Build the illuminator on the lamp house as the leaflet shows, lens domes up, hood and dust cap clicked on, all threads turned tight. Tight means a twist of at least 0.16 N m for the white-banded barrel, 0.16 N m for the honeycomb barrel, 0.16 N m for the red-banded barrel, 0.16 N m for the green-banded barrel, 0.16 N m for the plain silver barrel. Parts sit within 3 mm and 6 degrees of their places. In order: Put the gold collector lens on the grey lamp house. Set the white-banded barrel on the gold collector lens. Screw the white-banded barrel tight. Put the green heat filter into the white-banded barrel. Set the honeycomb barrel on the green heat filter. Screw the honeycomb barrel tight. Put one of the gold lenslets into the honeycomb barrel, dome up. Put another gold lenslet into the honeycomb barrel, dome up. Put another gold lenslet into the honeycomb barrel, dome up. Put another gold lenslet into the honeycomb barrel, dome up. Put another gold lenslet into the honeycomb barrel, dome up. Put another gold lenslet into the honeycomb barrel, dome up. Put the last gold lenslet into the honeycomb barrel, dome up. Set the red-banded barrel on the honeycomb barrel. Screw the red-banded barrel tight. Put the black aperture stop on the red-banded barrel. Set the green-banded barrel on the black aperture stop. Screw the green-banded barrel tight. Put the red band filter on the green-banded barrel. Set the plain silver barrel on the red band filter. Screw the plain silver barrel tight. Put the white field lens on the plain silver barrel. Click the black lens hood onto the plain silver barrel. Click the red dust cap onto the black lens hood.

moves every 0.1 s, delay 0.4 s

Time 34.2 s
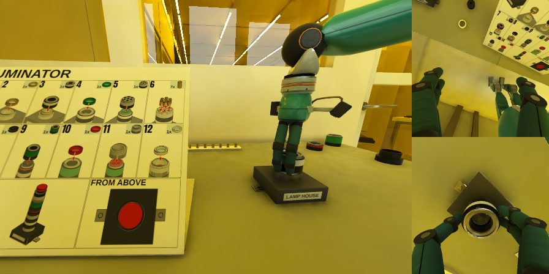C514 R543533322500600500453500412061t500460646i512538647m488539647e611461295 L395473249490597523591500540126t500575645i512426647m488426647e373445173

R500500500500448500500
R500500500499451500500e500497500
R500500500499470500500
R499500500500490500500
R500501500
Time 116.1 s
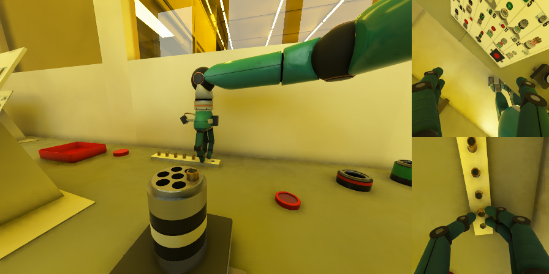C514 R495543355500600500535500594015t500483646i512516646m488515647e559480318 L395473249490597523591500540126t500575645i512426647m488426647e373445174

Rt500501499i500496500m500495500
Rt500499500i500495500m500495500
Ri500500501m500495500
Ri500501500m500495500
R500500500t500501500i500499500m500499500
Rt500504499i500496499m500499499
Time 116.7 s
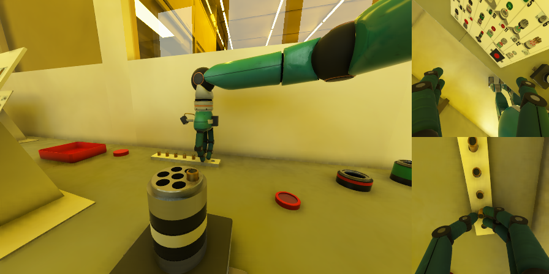C514 R495543355500600500535500594008t500486645i512512647m488510647e559479318 L395473249490597523591500540126t500575645i512426647m488426647e373445173

Rm500499499
Ri500496499
hold
Ri500496499
hold
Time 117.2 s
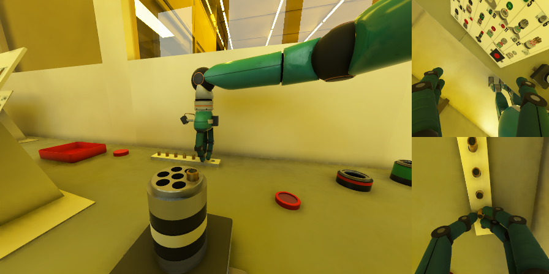C514 R495543356500600500535500594004t500487645i512511647m488506646e559479318 L395473249490597523591500540126t500575645i512426647m488426647e373445173

hold
Rt500502499
hold
hold
Rm500499500
hold
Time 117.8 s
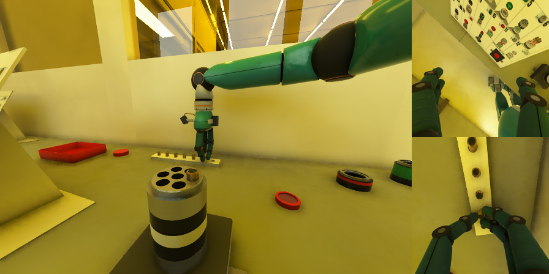C514 R495543356500600500535500594003t500488645i512511647m488506646e559479318 L395473249490597523591500540126t500575645i512426647m488426647e373445173

hold
R500499500
R500498501
hold
hold
hold
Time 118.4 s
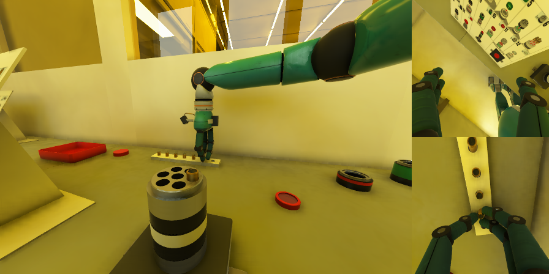C514 R495543356500600500535500594003t500488645i512511647m488505646e559479318 L395473249490597523591500540126t500575645i512426647m488426647e373445174

R500496500
R500491500
R501484500
R500478498500498500500
R499474487500485500500e506484500
R498474475500472499500i500495498
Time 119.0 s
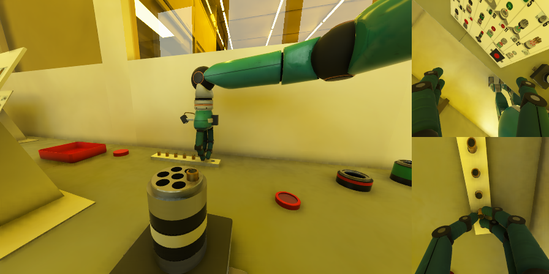C514 R495541356500600500535500594002t500488645i512510647m488505646e559478318 L395473249490597523591500540126t500575645i512426647m488426647e373445173

R499477468500467499500
R498480464499465500500
R498482463499465500500
R498483463499465500500
R498484462499466500500e505490499
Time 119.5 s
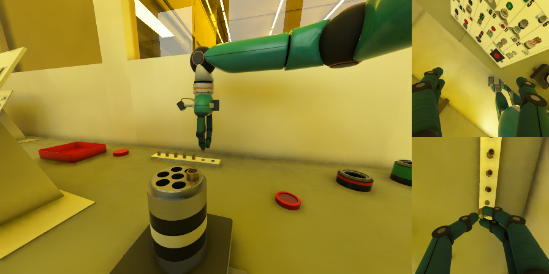C514 R494529348500600501507499600002t500488645i512510647m488505646e563471318 L395473249490597523591500540126t500575645i512426647m488426647e373445173

R498485462499466499500
R498486462499466499500
R497485461499465500500
R498486461499465500500
R498487461499466500500
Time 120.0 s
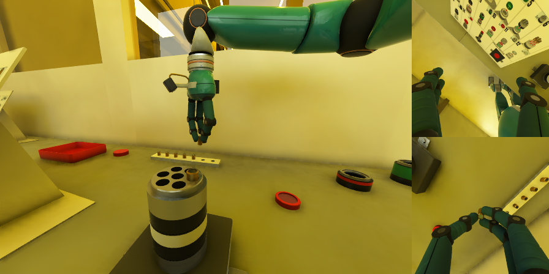C514 R493520329500600501449499586002t500488645i512510647m488505646e567467317 L395473249490597523591500540126t500575645i512426647m488426647e373445174

R497489461499466500500
R497490460499466499500
R498492460499466499500e486494500
R498495462499467500500
R498500472499474500500
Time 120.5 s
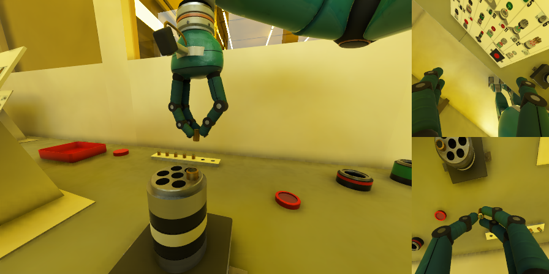C514 R492511306500600501404500529002t500488645i512510647m488505646e564464318 L395473249490597523591500540126t500575645i512426647m488426647e373445174

R499506483499483500500
R500505493500492500500
hold
R500500500
hold
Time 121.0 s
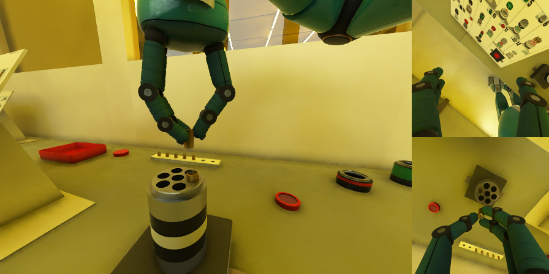C514 R491510287500600500404500472002t500488645i512510647m488505646e557464318 L395473249490597522591500540126t500575645i512426647m488426647e373445174

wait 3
R500501499
R501503498
R502505497
R502505497
R501504498
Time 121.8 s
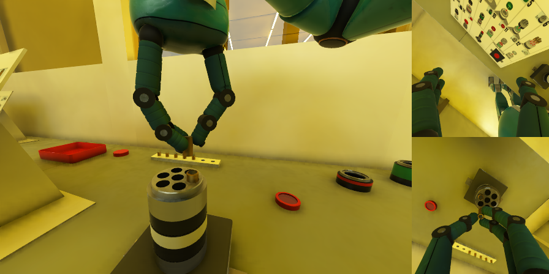C514 R491510286500600501405500468002t500488645i512510647m488505646e557464318 L395473249490597523591500540126t500575645i512426647m488426647e373445173

R501504497
R501505497
R501505498
R500503499
R500502499
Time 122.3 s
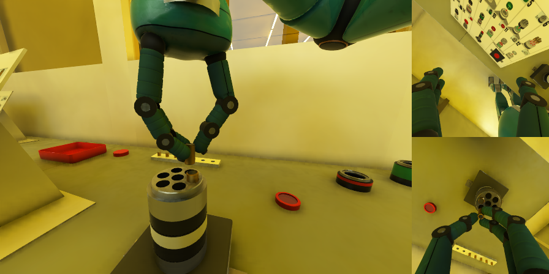C514 R492513284500600501405500468002t500488645i512510647m488505646e557466318 L395473249490597523591500540126t500575645i512426647m488426647e373445173

R500502500
R500503500
R500503500
R500503500
R500502500
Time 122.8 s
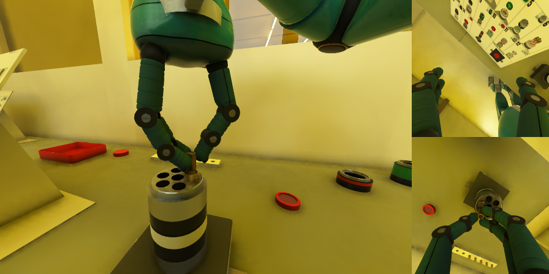C514 R492515283500600501405501468002t500488645i512510647m488505646e557467318 L395473249490597523591500540126t500575645i512426647m488426647e373445173

R500502500
Rt500502500
hold
R500500500
hold
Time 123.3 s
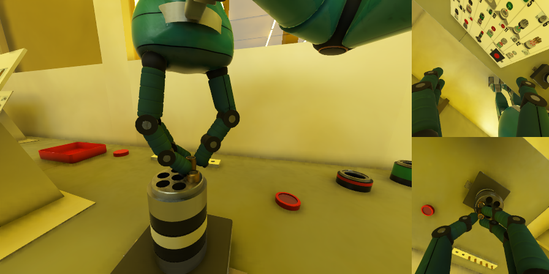C514 R492516283500600500405500468002t500488645i512510647m488505646e557467318 L395473249490597523591500540126t500575645i512426647m488426647e373445173

hold
hold
hold
hold
R501500500t500501500i500498499
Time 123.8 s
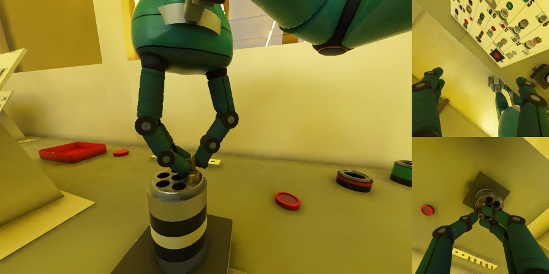C514 R492516283500600500405500468002t500488645i512510647m488505646e557467318 L395473249490597523591500540126t500575645i512426647m488426647e373445173

Rt500501500i500499500
Rt500499500i500501500m500502500
Rt500497500i500503500m500503500
Rt500496500i500503500m500504500
Ri500503500
Rt500499500
Rt500501500m500503500
Rm500505501
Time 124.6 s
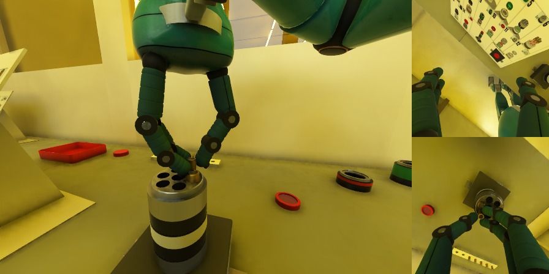C514 R492516283500600500405500468006t500486646i512512647m488507646e557467318 L395473249490597523591500540126t500575645i512426647m488426647e373445173

hold
hold
R500497500t500498500i500501500m500503500
R500492500
R500487500m500502500
R499484502500502500500
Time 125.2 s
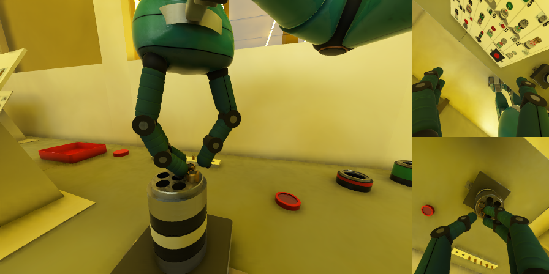C514 R493516283500600501405500468011t500485646i512514647m488513647e557467318 L395473249490597523591500540126t500575645i512426647m488426647e373445173

R498488516500513500500
R498496531500526500500
R498505538500532500500
R497511540500533500500
R497514541500533500500
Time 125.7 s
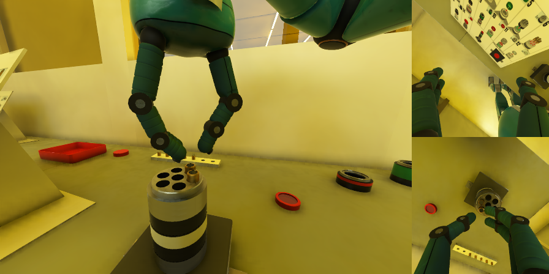C514 R492510285500600501404500472015t500483646i512515647m488515647e558464318 L395473249490597523591500540126t500575645i512426647m488426647e373445173

R497515540501533500500
R497515540501533500500
R497515540501533501500
R497516540501533500500
R497516539501533500500e496504501
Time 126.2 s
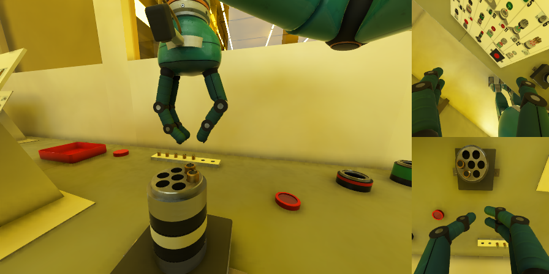C514 R491514306501600499406501533015t500483646i512515647m488515647e563467318 L395473249490597523591500540126t500575645i512426647m488426647e373445173

R497517539501533500500
R497516539501533500500
R497517539501533501500
R497517539501533501500
R497517539501533500500
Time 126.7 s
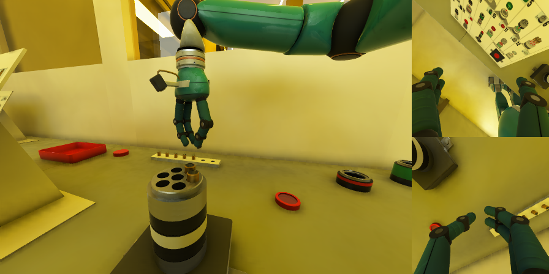C514 R489523328501600500444501583015t500483646i512515647m488515647e561470318 L395473249490597523591500540126t500575645i512426647m488426647e373445174

R497516537501531500500
R497513529501524500500
R498508519501515500500
R499504509501507500500
hold
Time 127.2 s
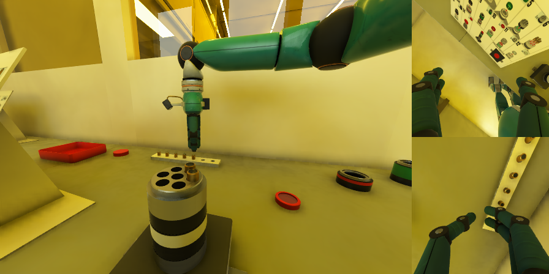C514 R487532350500600499505501600015t500483646i512515647m488515647e553476318 L395473249490597523591500540126t500575645i512426647m488426647e373445173

hold
R500500500500500500500
hold
hold
R501508501
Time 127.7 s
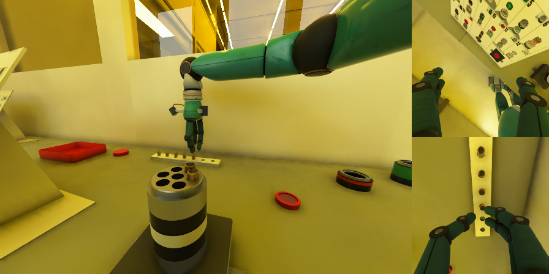C514 R486535358500600500525500597015t500483646i512515647m488515647e549477318 L395473249490597523591500540126t500575645i512426647m488426647e373445174

R502516503501500500500e500504499
R501516502
R500509501
R500508500
R500505500
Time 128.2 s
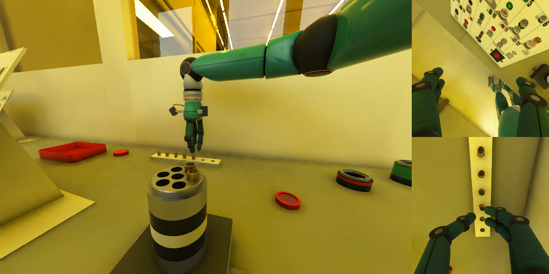C514 R487538358500600500525500597015t500483646i512515647m488515647e549478318 L395473249490597523591500540126t500575645i512426647m488426647e373445173

hold
hold
hold
R499500500
hold
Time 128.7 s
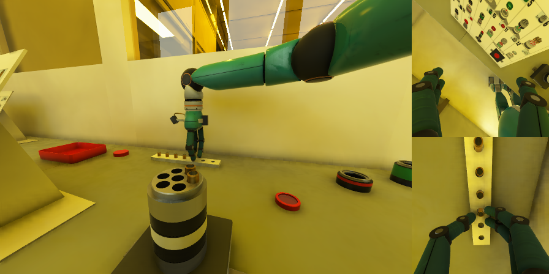C514 R487543358500600500525500597015t500483646i512515647m488515647e549480318 L395474249490597522591500540126t500575645i512426647m488426647e373445173

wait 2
Rt500506500i500494500m500495500
hold
Ri500494500m500495500
Rt500506500m500495500
Rt500500499i500499499m500495500
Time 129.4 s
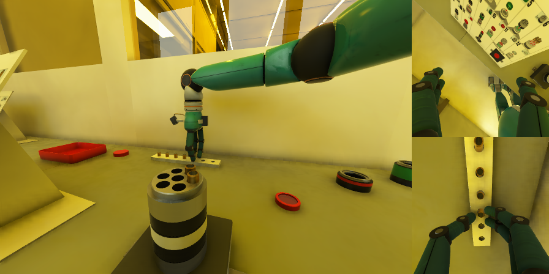C514 R487543358500600500525500597013t500484646i512514647m488515647e549480318 L395473249490597523591500540126t500575645i512426647m488426647e373445173

Rt500500499m500495500
Rt500504498i500495498m500499499
Rt500507498i500494498m500499499
hold
Ri500494498
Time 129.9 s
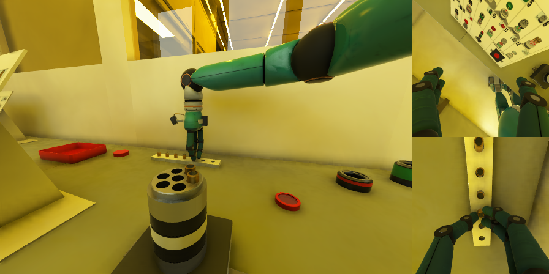C514 R487543358500600500525500597005t500488646i512512647m488507647e549480318 L395473249490597523591500540126t500575645i512426647m488426647e373445173

Rt500504499
hold
hold
R500496500
R499491501
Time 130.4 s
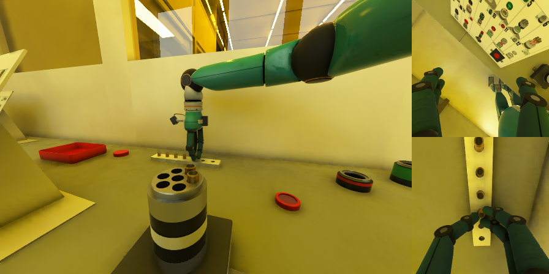C514 R487543358500600500525500597002t500490646i512512648m488506646e549480318 L395473249490597523591500540126t500575645i512426647m488426647e373445173

R499484501
R500479498500498500500
R500476492500486500500
R500476486499474500500
R500477480499469500500
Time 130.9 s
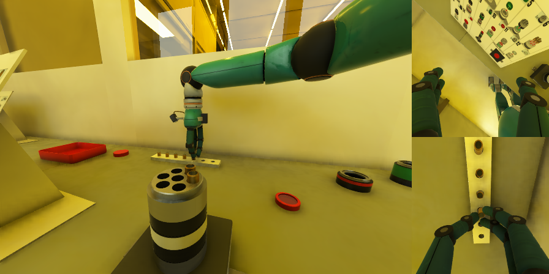C514 R486539358500600500525500597002t500490646i512512648m488506646e549478318 L395473249490597523591500540126t500575645i512426647m488426647e373445173

R500479476500467500500e511487501
R499481475500466500500
R499482474499467500500
R500483473499467500500
R500484472499467500500
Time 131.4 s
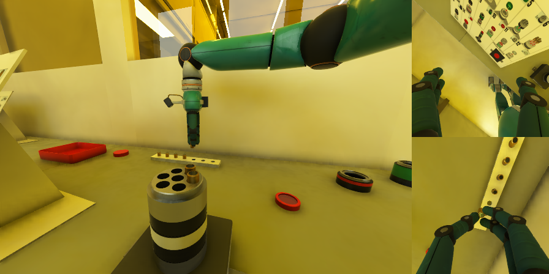C514 R486527350500600501479499598002t500490646i512512648m488506646e554472318 L395473249490597522591500540126t500575645i512426647m488426647e373445173

R499486472499467499500
R499486472499467499500
R500487471499467500500e504492499
R500488471499466500500e504492499
R499488471499466500500e501494500
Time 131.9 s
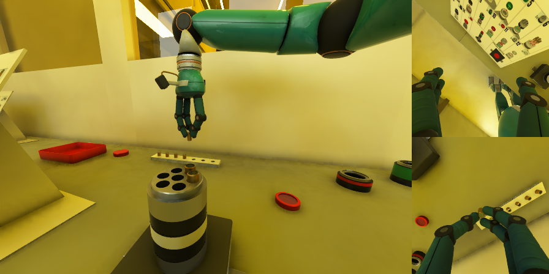C514 R486518336499600500429499570002t500490646i512512648m488506646e558469318 L395473249490597523591500540126t500575645i512426647m488426647e373445173

R499490470499467500500e499496500
R499490470499467500500
R499490470500467500500
R500493469500467500500
R500494469499467500500
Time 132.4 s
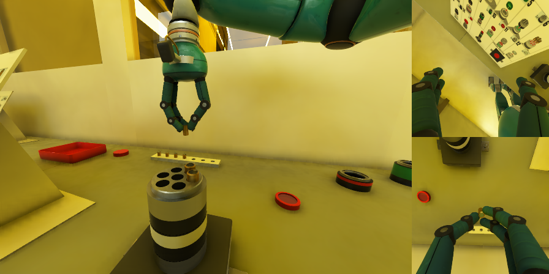C514 R486511318500600500400500506002t500490646i512512648m488506646e559465318 L395473249490597522591500540126t500575645i512426647m488426647e373445174

R499495469499467499500
R499496468499467499500e491496500
R499497468499467500500e493487498
R499499469500467500500e493489499
R500503469500467500500e488499500
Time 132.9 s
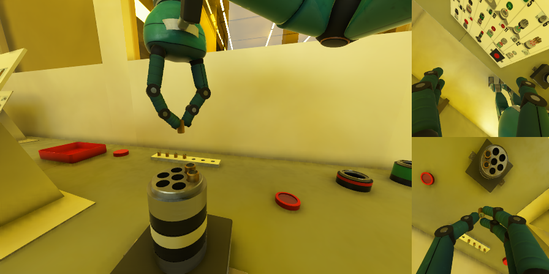C514 R486507301500600500416500445002t500490646i512512648m488506646e556464318 L395473249490597523591500540126t500575645i512426647m488426647e373445173

R500507471499468500500e487506501
R499508480499475500500
R500509489499484500500
R500506495500492500500
R500502499500498500500
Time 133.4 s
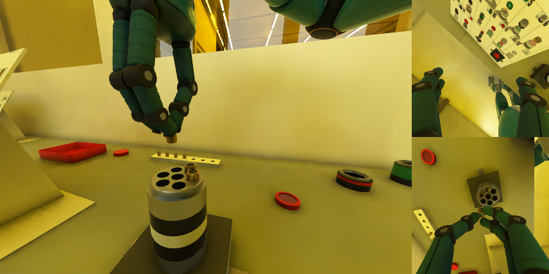C514 R486507284500600500466500406002t500490646i512512648m488506646e551461318 L395473249490597522591500540126t500575645i512426647m488426647e373445174

hold
hold
hold
hold
hold
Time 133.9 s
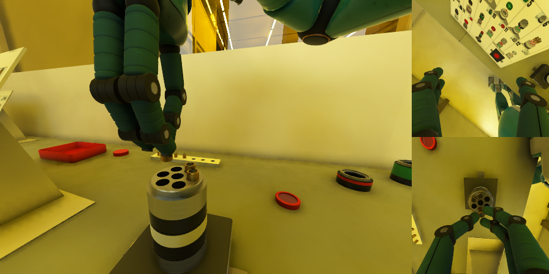C514 R486510281500600500480500402002t500490646i512512648m488506646e549463318 L395473249490597523591500540126t500575645i512426647m488426647e373445174

R501501500
R502503500
R502504499
R502505499
R503505499
R503505499
R503505499
R502504499
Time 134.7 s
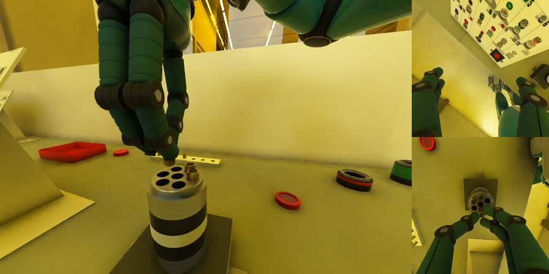C514 R486511280500600500480500402002t500490646i512512648m488506646e550464318 L395473249490597523591500540126t500575645i512426647m488426647e373445174

R501503499
R500503500
R500503500
R500503500
R500500500
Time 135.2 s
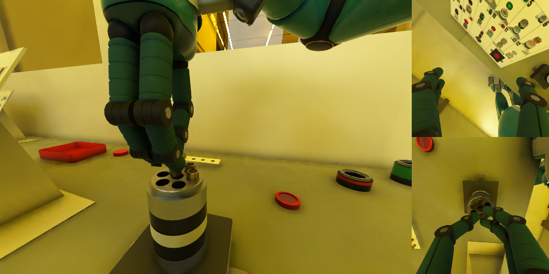C514 R488514280500600500480500402002t500490646i512512648m488506646e551466318 L395473249490597523591500540126t500575645i512426647m488426647e373445174

hold
hold
hold
hold
hold
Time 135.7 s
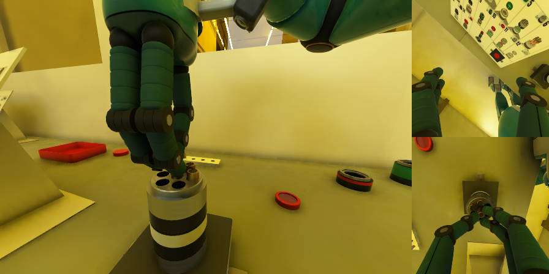C514 R488514280500600500480500402002t500490646i512512647m488506646e551466318 L395473249490597523591500540126t500575645i512426647m488426647e373445174

hold
hold
R500501500
hold
hold
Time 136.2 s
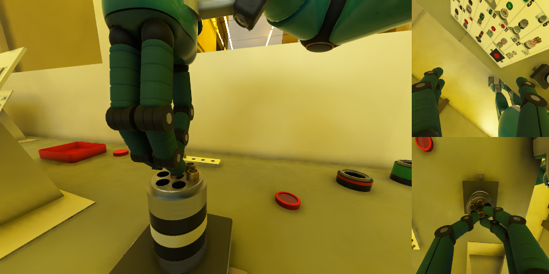C514 R488514280500600500480500402002t500490646i512512647m488506646e551466318 L395473249490597523591500540126t500575645i512426647m488426647e373445174

hold
hold
hold
R500501500
hold
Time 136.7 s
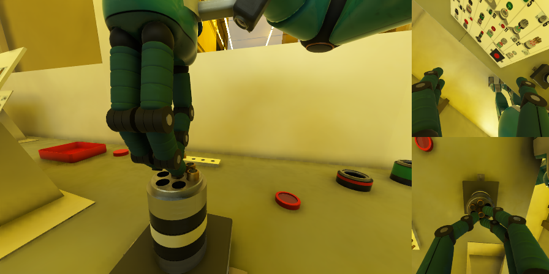C514 R488514280500600500480500402002t500490646i512512647m488506646e551466318 L395473249490597523591500540126t500575645i512426647m488426647e373445174

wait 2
Rt500502499i500496499
Rt500500499i500499500
Rt500498500i500502500m500502500
Rt500497500i500503500m500503500
Rt500496500i500504499m500505500
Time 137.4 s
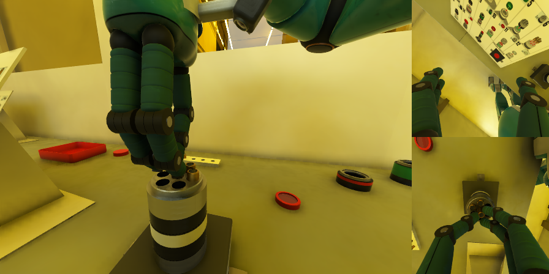C514 R488515280500600499480500402002t500490646i512512647m488506646e551466318 L395473249490597523591500540126t500575645i512426647m488426647e373445174

Ri500504500
Ri500501500m500504501
Ri500499500m500503501
Rm500503501
Rm500502500
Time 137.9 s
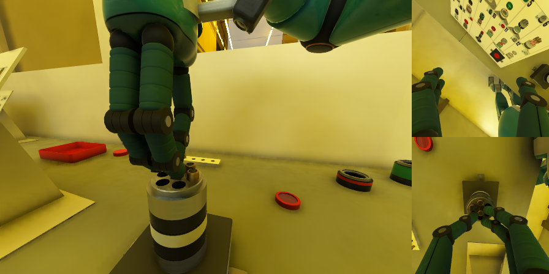C514 R488515280500600500480500402008t500487646i512514647m488509646e551466318 L395473249490597523591500540126t500575645i512426647m488426647e373445174

Ri500499499
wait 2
R500497500t500499500i500501500m500502500
R500493500
R500487500
R500483502500502500500i500501500
R499487511500513500500
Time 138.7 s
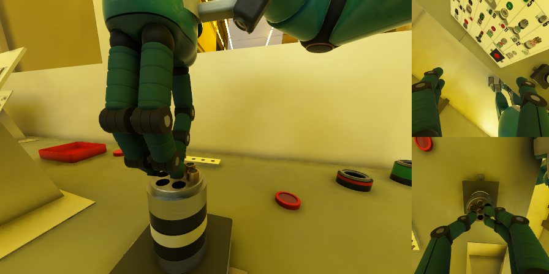C514 R488514280500600499480500402012t500485646i512514646m488514646e551466318 L395473249490597523591500540126t500575645i512426647m488426647e373445174

R497494522500526500500
R497501529500532500500
R497506530501533500500
R497509530501533500500
R497509530500533500500
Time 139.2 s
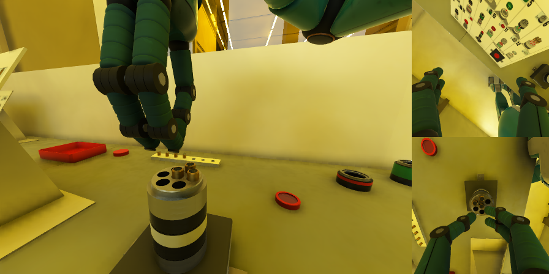C514 R487508283500600499466500406015t500484646i512515647m488515647e553462318 L395473249490597523591500540126t500575645i512426647m488426647e373445174

R496510530500534500500
R496510529501533500500e504500500
R497511529501533500500
R497510529501533500500
R497511529501533500500
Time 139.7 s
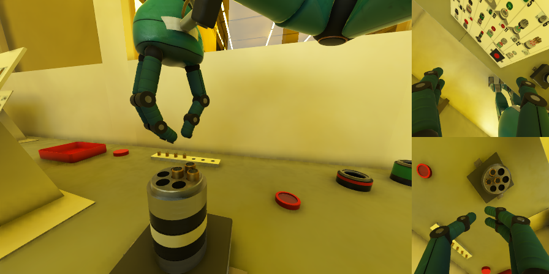C514 R486512300500600499417500445015t500484646i512515647m488515647e557464318 L395473249490597523591500540126t500575645i512426647m488426647e373445174

R497511529501533500500
R497512529501534500500
R496511529501533500500
R496511529500533501500e496503500
R497512529501533501500e495502500
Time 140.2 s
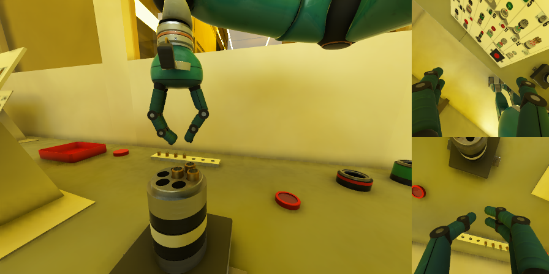C514 R484518316500600500400501506015t500484646i512515647m488515647e557466318 L395473249490597523591500540126t500575645i512426647m488426647e373445174

R497511529501533500500
R497512528501533500500
R496512528501534500500
R497512529501533500500
R497511528501533500500
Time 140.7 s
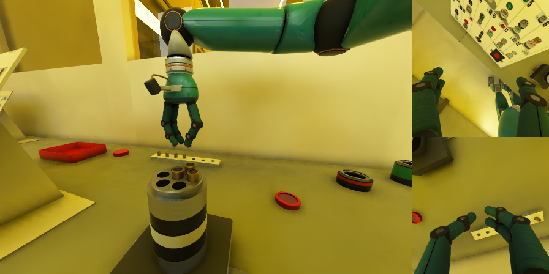C514 R482524333500600500424500565015t500484646i512515647m488515647e554469318 L395473249490597523591500540126t500575645i512426647m488426647e373445173

R497511528501533500500
R497512529501533500500e483504498
R497512528501532500500e481504498
R497508521501525501500e484504498
R498505513501516500500e490503498
